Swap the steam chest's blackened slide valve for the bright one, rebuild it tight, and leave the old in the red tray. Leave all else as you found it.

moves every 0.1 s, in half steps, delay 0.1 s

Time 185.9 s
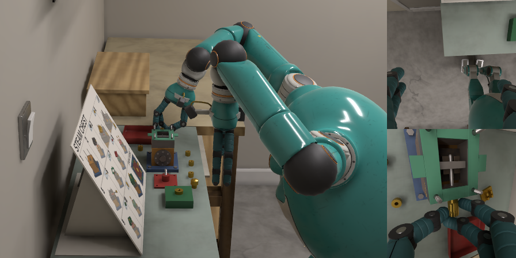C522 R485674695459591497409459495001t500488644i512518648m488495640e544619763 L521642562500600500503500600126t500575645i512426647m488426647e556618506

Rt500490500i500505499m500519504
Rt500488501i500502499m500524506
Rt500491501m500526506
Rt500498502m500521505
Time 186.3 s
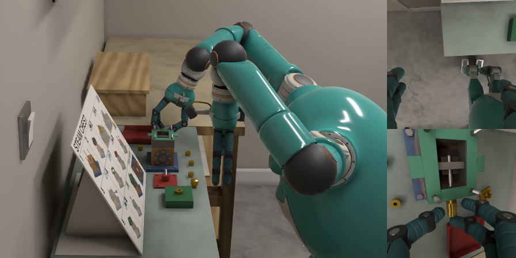C522 R485674695459591497409459494018t500480644i512522647m488509643e544619763 L521642562500600500503500600126t500575645i512426647m488426647e556618506

R500500500501500498500t500501501i500499500m500507502
R497498501502500488500m500499501
R495494502504500472500t500501500m500495500
R492490502504500459500e463484471
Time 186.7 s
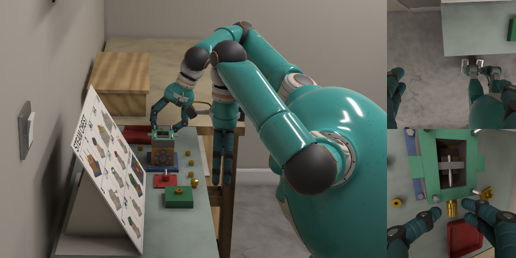C522 R485674695463593498407463494029t500477645i512521647m488525647e543618762 L521642562500600500503500600126t500575645i512426647m488426647e556618506

R492488502502500454500
R495488502503500461500
R496492503502500471500
R491496500501502485500
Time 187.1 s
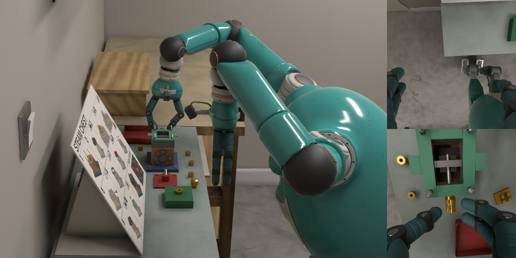C522 R484671696493600499400493493026t500478645i512521647m488521647e534616755 L520642562500600500503500600126t500575645i512426647m488426647e556618506

R485500499
R478502499
R475504500
R485524499
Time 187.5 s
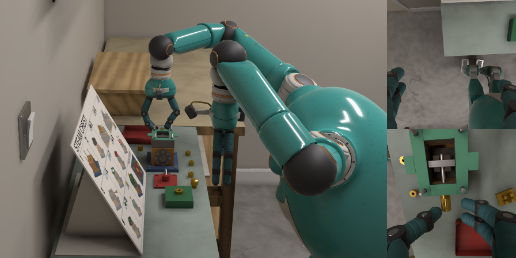C522 R481671696500600500400500494026t500478645i512521647m488521647e530616751 L521642562500600500503500600126t500575645i512426647m488426647e556618506

R500544500
R532538504t500505500
R561506506t500507499e537494529
R551468503t500503500e532480517
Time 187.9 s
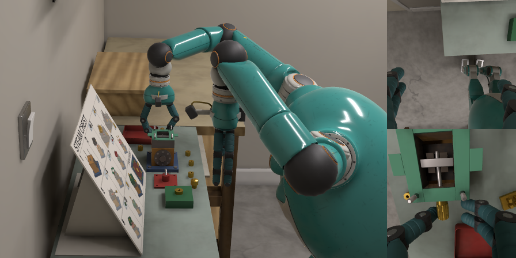C522 R482677696500600500400500494028t500476646i512521647m488521647e531619753 L520642562500600500503500600126t500575645i512426647m488426647e556618506

R516452500t500501500
R465470497t500499500i500492497
R434500496i500489497
R449532497i500497499
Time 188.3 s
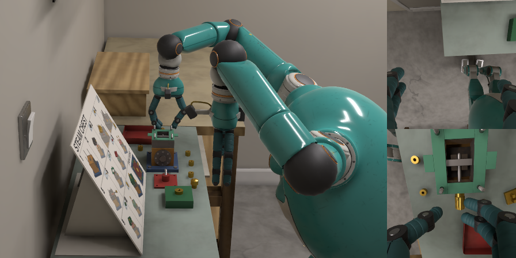C522 R485670696499600500400499494026t500479646i512523647m488521647e533616753 L521642562500600500503500600126t500575645i512426647m488426647e556618506

R488546498
R533536502
R561506506t500507499i500501500
R550470504e532482517
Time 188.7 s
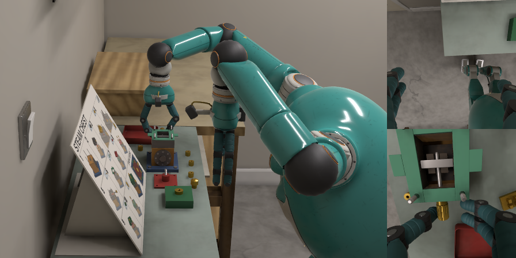C522 R483677696500600500400500494028t500476646i512520646m488521647e531618753 L521642562500600500503500600126t500575645i512426647m488426647e557618506

R513454500t500501500
R466468495i500492498
R437500495i500490498
R449532497i500497500
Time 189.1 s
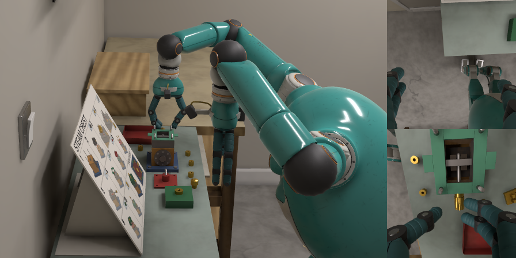C522 R485670696499600500400499494027t500478646i512523647m488521647e533616753 L521642562500600500503500600126t500575645i512426647m488426647e556618506

R488546501
R532536504i500501500
R561508506t500507499e537494529
R548468503
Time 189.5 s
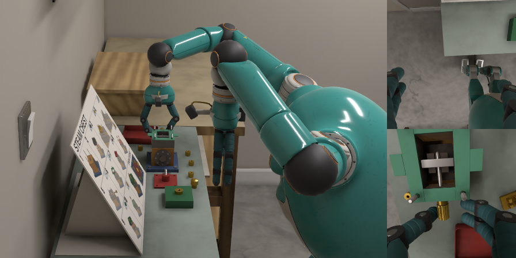C522 R483677696500600500400500494028t500476646i512521647m488521647e531619753 L521642562500600500503500600126t500575645i512426647m488426647e556618506

R513452500t500501500
R468470496i500492498
R437502495t500499500i500490498
R449534497i500497500
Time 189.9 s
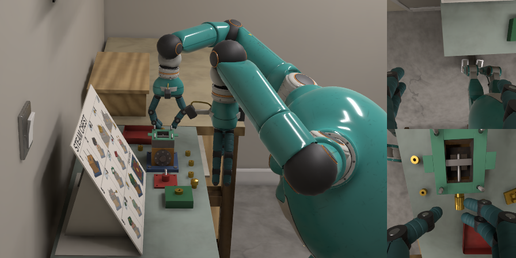C522 R486670696499600500400499494027t500479646i512523647m488521647e533616754 L521642562500600500503500600126t500575645i512426647m488426647e556618506

R487546500
R530536503t500505499i500501500e517506518
R561504506t500507499e538492530
R550468504e532484520
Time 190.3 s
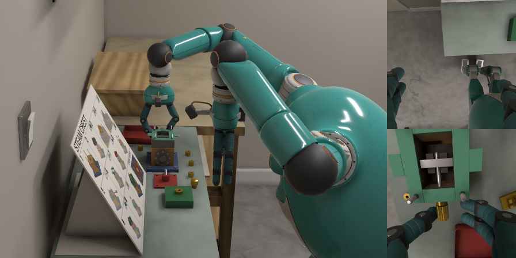C522 R482677696500600500400500494028t500476646i512520647m488521647e531618753 L521642562500600500503500600126t500575645i512426647m488426647e557618506

R515454501t500501500
R468468496t500499500i500492498
R435500494t500499500i500490497
R449532497i500497499
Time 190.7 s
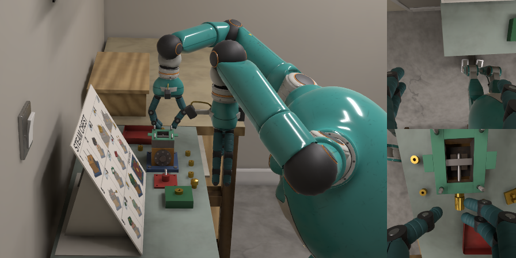C522 R486670696499600500400499494027t500479645i512523647m488521647e533616754 L521642562500600500503500600126t500575645i512426647m488426647e556618506

R488546501
R532536504
R561506506t500507499e538494530
R548470503t500503500e533480518
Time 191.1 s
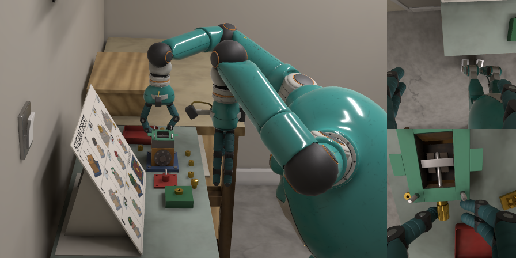C522 R483677696500600500400500494028t500476646i512520646m488521647e531619753 L521642562500600500503500600126t500575645i512426647m488426647e557618506

R513454500t500501500
R468468496
R437500495i500490498
R449532497i500497500
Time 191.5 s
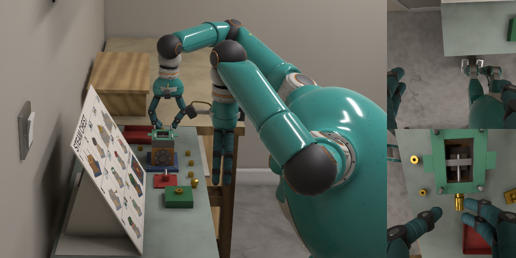C522 R485670696499600500400499494026t500478646i512523647m488521647e533615754 L521642562500600500503500600126t500575645i512426647m488426647e556618506

R487546500i500499500
R532538504i500501500
R561508506t500507499
R548468503t500502499
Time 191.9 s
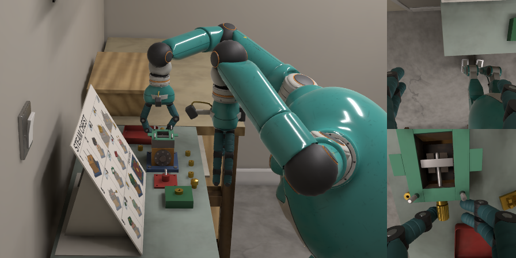C522 R483677696500600500400500494027t500476646i512520646m488521647e531618753 L521642562500600500503500600126t500575645i512426647m488426647e556618506

R516450500e513478500
R486462497i500492498
R470486497i500490498
R474500497t500500501i500497500
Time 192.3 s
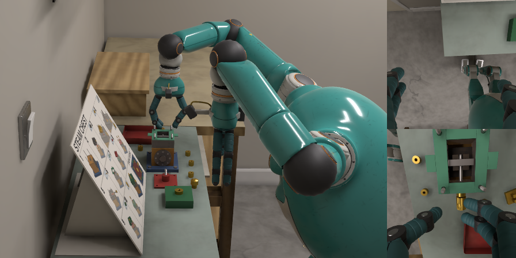C522 R487669696499600500400499494027t500478645i512523647m488521647e534615754 L521642562500600500503500600126t500575645i512426647m488426647e556618506

hold
R500500500i500501500
hold
R499502502
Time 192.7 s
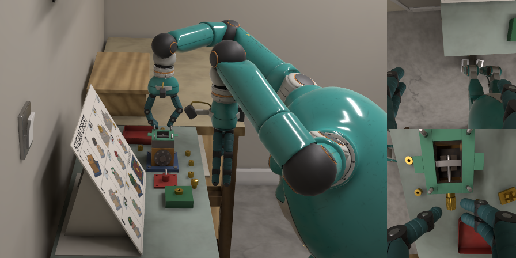C522 R484669696500600500400500494025t500478646i512520647m488521647e532616753 L521642562500600500503500600126t500575645i512426647m488426647e556618506

R491508500
R485512499
R479508497
R476506498
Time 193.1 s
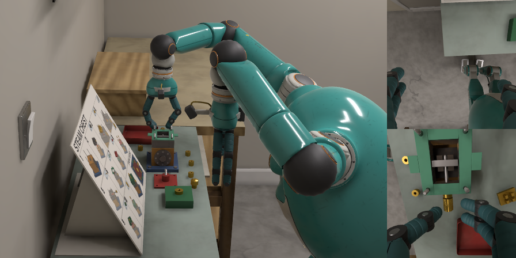C522 R482671696500600500400500494026t500478646i512521647m488521647e531616752 L521642562500600500503500600126t500575645i512426647m488426647e556618506

R484524500
R499544502t500503499
R532536504
R560504503t500507498
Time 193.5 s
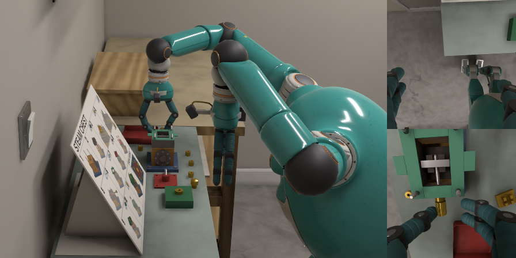C522 R480675696500600500400500494031t500473647i512521647m488521647e529618751 L521642562499600500503500600126t500575645i512426647m488426647e556618506

R551468503t500502499e534482521
R515452501
R465468497i500492498
R434500496t500499500i500490497
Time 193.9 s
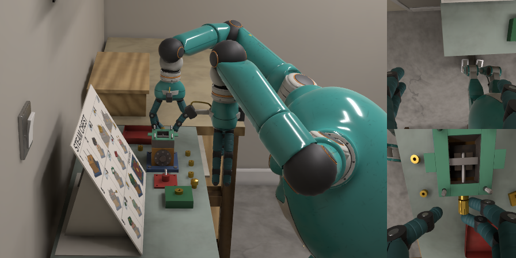C522 R488671696499600500400499494029t500479645i512529648m488521647e535616755 L521642562500600500503500600126t500575645i512426647m488426647e556618506

R449534497i500497499
R488548501
R533538502t500503501
R561510506t500507500e537494529
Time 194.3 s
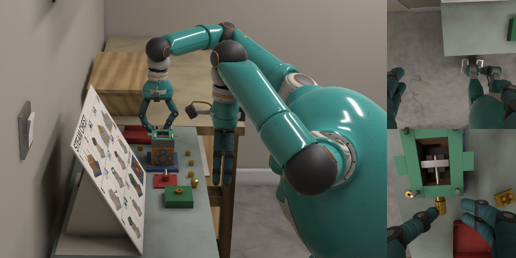C522 R480674696500600500400500494031t500472646i512520646m488521647e529618751 L521642561499600500503500600126t500575645i512426647m488426647e556618506

R548470503t500503500e534482521
R513454500t500501500e512480499
R468468496t500499500
R437498495i500490498
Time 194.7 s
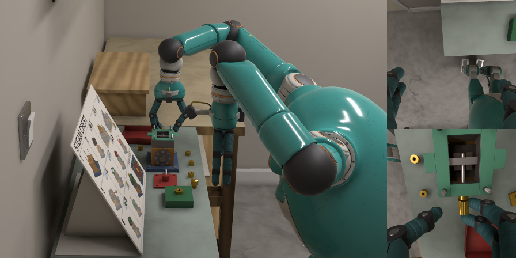C522 R488672696499600500400499494029t500479646i512529648m488521647e535616755 L521642562500600500503500600126t500575645i512426647m488426647e556618506

R449534497i500497500
R487548500
R532536504i500501500
R561504506t500507499
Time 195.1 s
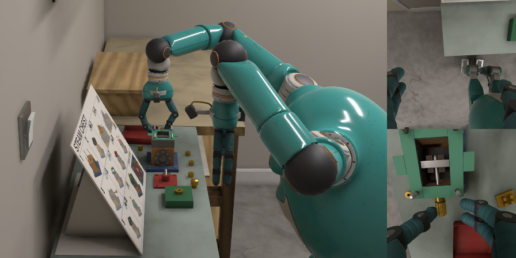C522 R480675696500600500400500494031t500472646i512520647m488521647e529618751 L521642562499600500503500600126t500575645i512426647m488426647e556618506

R550468504t500503500
R513454500t500501500
R466470495i500491498e484486480
R435500494i500490498
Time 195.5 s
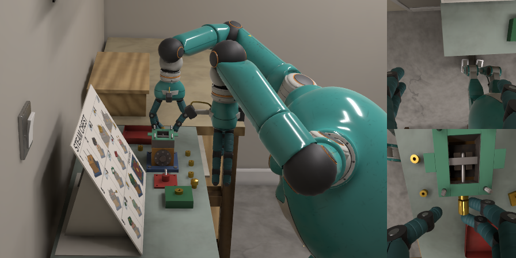C522 R488671696499600500400499494029t500478646i512529648m488521647e534617755 L521642562500600500503500600126t500575645i512426647m488426647e556618506

R449532497i500497500
R488546501
R532538504i500501500
R561508506t500507499
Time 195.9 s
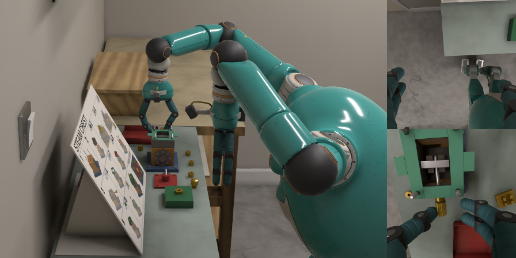C522 R480675696500600500400500494031t500472646i512520647m488521647e529618751 L521642561499600500503500600126t500575645i512426647m488426647e556618506

R548468503t500502500
R513452500
R466468495i500492498e484486480
R437500495i500490498e467494468
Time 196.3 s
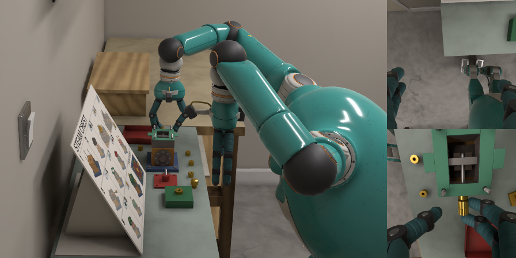C522 R488671696499600500400499494030t500478646i512529648m488521647e534617755 L521642562500600500503500600126t500575645i512426647m488426647e556618506

R449532497i500497499e472510480
R488546501
R532538504t500505499i500501500
R561508506t500507498
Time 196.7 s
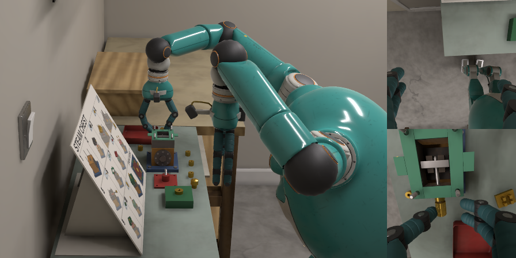C522 R480675696500600500400500494031t500472647i512520646m488521647e530617751 L521642562499600500503500600126t500575645i512426647m488426647e556618506

R548468503t500502499
R513452500
R468468496i500492498
R437500495i500490497e466498470
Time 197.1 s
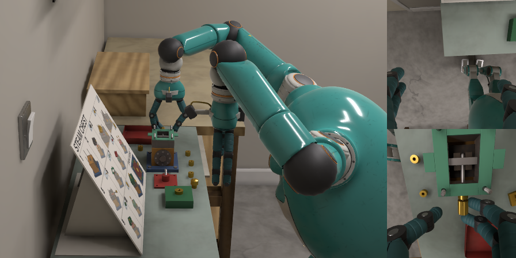C522 R488671696499600500400499494029t500478645i512528648m488521647e534616755 L521642562500600500503500600126t500575645i512426647m488426647e556618506

R449534497i500497499
R487546500
R532536504t500504500
R561506506t500506500i500501501
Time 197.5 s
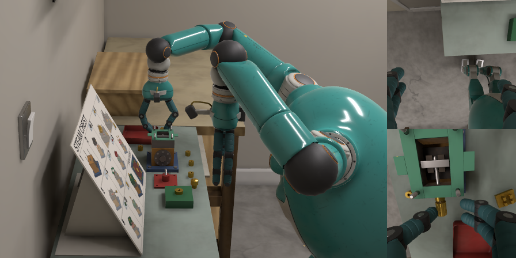C522 R480675696500600500400500494031t500473646i512520646m488521647e529618751 L521642561500600500503500600126t500575645i512426647m488426647e557618506

R548468503t500502500
R513454500
R468472496i500492498
R435502494i500491498e465496468
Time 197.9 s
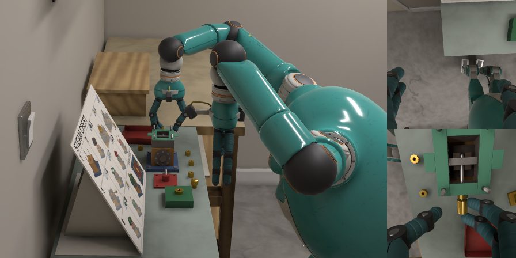C522 R488671696499600500400499494029t500478646i512527648m488521647e534616755 L521642562500600500503500600126t500575645i512426647m488426647e557618506

R449532497i500497499e473506479
R488544501
R533534502i500501500
R562506504t500507499
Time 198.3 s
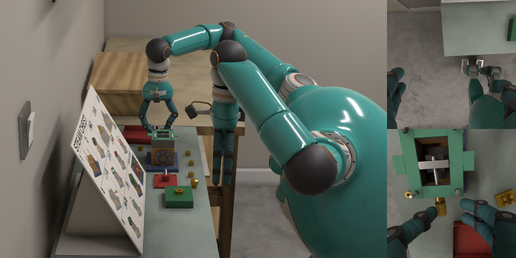C522 R480675696500600500400500494031t500472646i512520646m488521647e530617751 L521642562499600500503500600126t500575645i512426647m488426647e556618506

R548470503t500502499
R517452502
R486464497t500499500i500492498m500499499
R470488497i500491497
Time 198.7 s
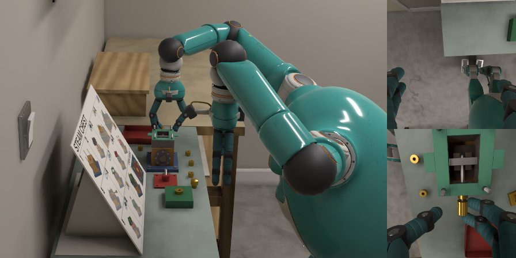C522 R488671696499600500400499494029t500479645i512528648m488522647e535616755 L520642562500600500503500600126t500575645i512426647m488426647e556618506

R474500497i500497499
hold
Ri500501501
hold
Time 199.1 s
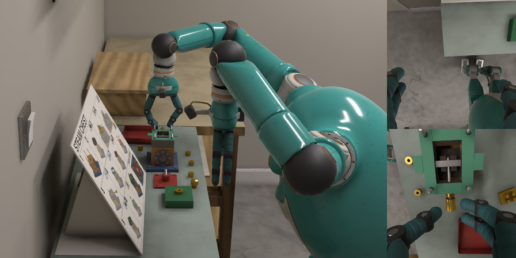C522 R484670696500600500400500494026t500478645i512520646m488521646e532616753 L520642562500600500503500600126t500575645i512426647m488426647e556618506

hold
R501508498
R500516496
R500520496
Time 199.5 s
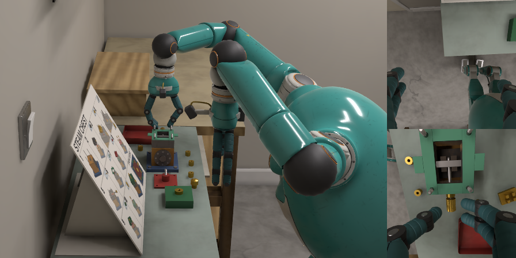C522 R484670696499600500400499494026t500478645i512521647m488521646e532616753 L521642562500600500503500600126t500575645i512426647m488426647e556618506

R500518496e497498496
R500510496
hold
R500500500
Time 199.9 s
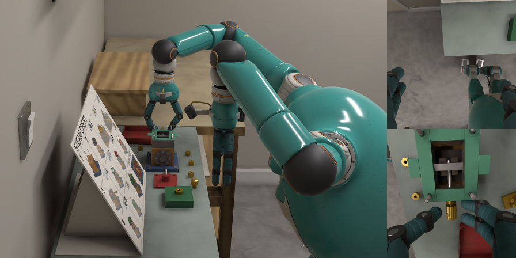C522 R484674695499600500400500494026t500478645i512521647m488521646e531617752 L521642562500600500503500600126t500575645i512426647m488426647e556618506

hold
Rt500504500i500495500m500496500
Rt500505500m500495500
Ri500494500
Rt500505500i500494500m500495500
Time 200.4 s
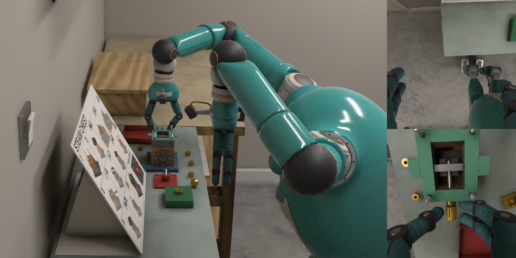C522 R484674695499600500400499494019t500481645i512517647m488518646e531617752 L521642562500600500503500600126t500575645i512426647m488426647e556618506

Rt500505500i500494500m500495500
Rt500505500i500494500m500495500
Rt500499500i500499499m500495500
Rt500503499i500496498m500498499
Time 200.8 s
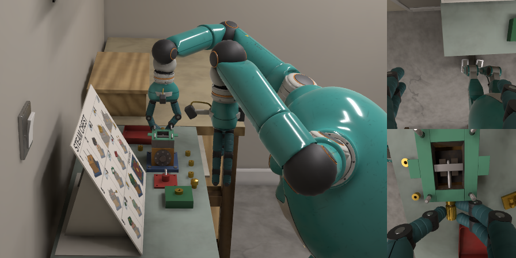C522 R484674695499600500400499494012t500485646i512513648m488514647e531617752 L521642562500600500503500600126t500575645i512426647m488426647e556618506

Rt500507497i500494497m500496498
Rt500510496i500492497m500495497
hold
Rm500494498
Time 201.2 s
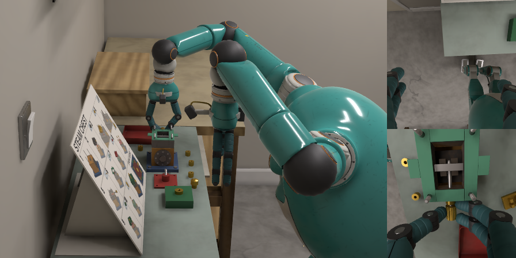C522 R484674695499600500400499494010t500486645i512513647m488513646e531617752 L521642562500600500503500600126t500575645i512426647m488426647e556618506

hold
R499500502
R500500504
R499500506
R499500506
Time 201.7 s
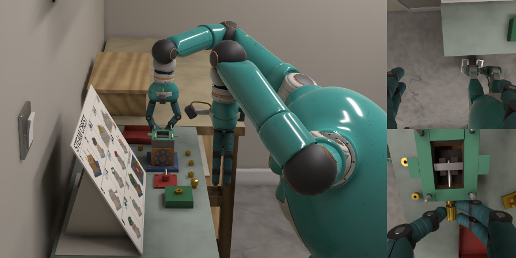C522 R484674695499600500400499494010t500486645i512513647m488513646e532617753 L521642562500600500503500600126t500575645i512426647m488426647e556618506

hold
hold
hold
R500500509
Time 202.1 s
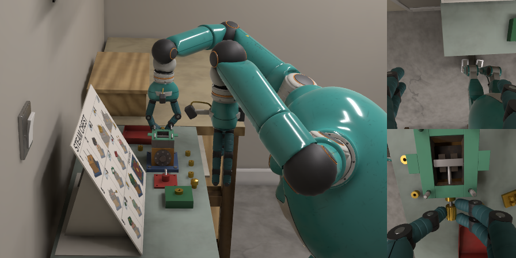C522 R484674696499600500400499494010t500486645i512513647m488513646e532617753 L521642562500600500503500600126t500575645i512426647m488426647e556618506

R499500518
R500500521
R499498518
R499498511
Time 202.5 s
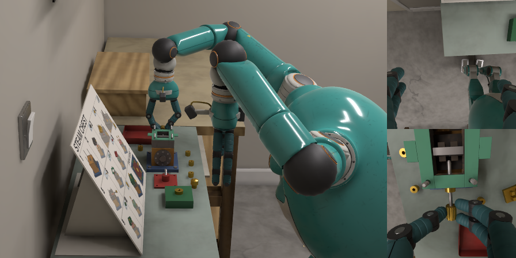C522 R484674699499600500400499494010t500486645i512513647m488513646e534617755 L521642562500600500503500600126t500575645i512426647m488426647e556618506

hold
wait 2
Rt500504499i500496499m500497499
Rt500499500i500499500m500499500
Rt500499500i500502500m500502500
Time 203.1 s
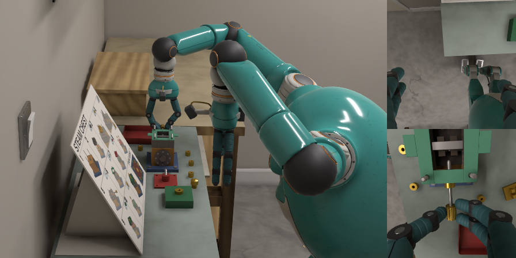C522 R484674700499600500400499494010t500485645i512513647m488513646e534618755 L521642562500600500503500600126t500575645i512426647m488426647e556618506

Rt500498500i500503500m500503500
Rt500497500i500504500m500504500
Rt500492500i500509500m500508500
Rt500484500i500516500m500515500
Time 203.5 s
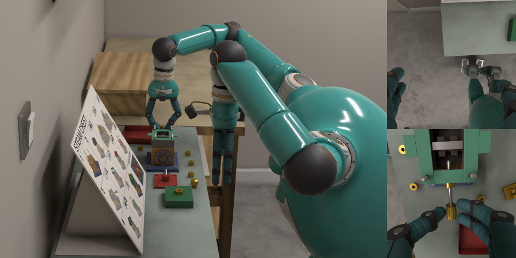C522 R484673700499600500400499494016t500483646i512516647m488516647e534618755 L521642562500600500503500600126t500575645i512426647m488426647e556618506

Rt500478500i500522500m500522500
Rt500474500i500526500m500526500
Rt500474500i500527500m500527500
Ri500519499
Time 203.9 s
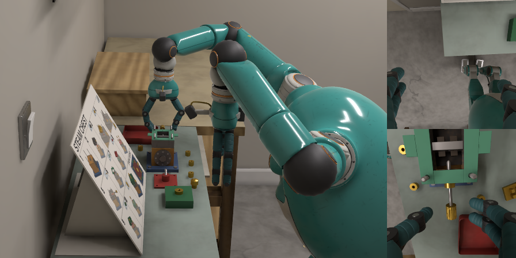C522 R484673700499600500400499494059t500461646i512537647m488537647e534618755 L521642562500600500503500600126t500575645i512426647m488426647e556618506

hold
hold
hold
hold
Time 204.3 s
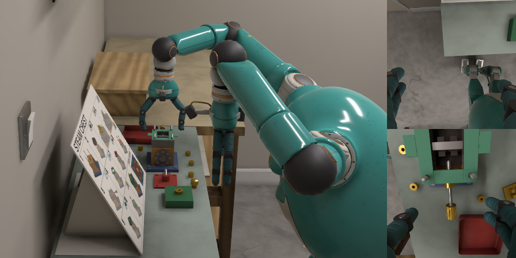C522 R484673700499600500400499494095t500443646i512556647m488555647e534618755 L521642562500600500503500600126t500575645i512426647m488426647e556618506

hold
R500496500
R500486500
R499478497500506500500
R500476491500520500500
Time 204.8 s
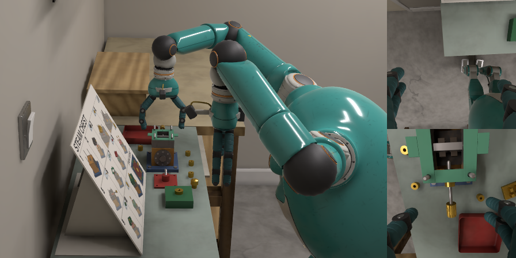C522 R484671700500600500400500495096t500443646i512556647m488555647e534617755 L521642562500600500503500600126t500575645i512426647m488426647e556618506

R502470480502540501500
R502458471502562501500
R501458464502578501500e487470473
R501472460502588501500e484468466
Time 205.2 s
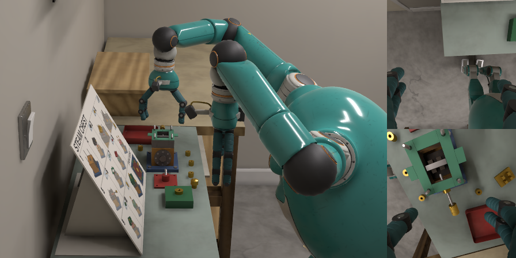C522 R484664695499600501405499531096t500443646i512556647m488555647e533614752 L521642562500600500503500600126t500575645i512426647m488426647e556618506

R502486458504592502500e483474468
R502496458504594502500e483478468
R504504459503590504500e485480469
R503506461503584504500
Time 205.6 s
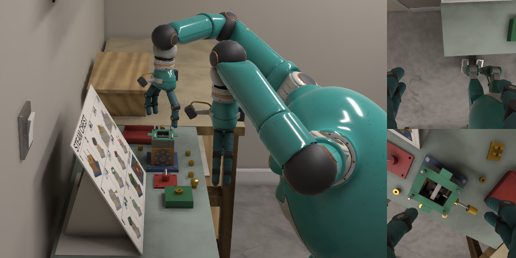C522 R485661686500600503447497585096t500443646i512556647m488555647e529608745 L521642562500600500503500600126t500575645i512426647m488426647e556618506

R501506469501570503500
R503508479501550503500
R502506488499530502500
R500502496500512500500
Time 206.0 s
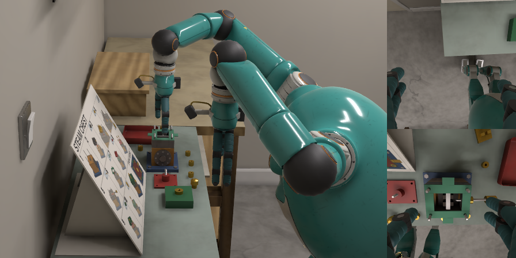C522 R485663680499600504490496599096t500443646i512556647m488555647e526605740 L521642562500600500503500600126t500575645i512426647m488426647e556618506

hold
hold
R500516500
R500532500499502502500
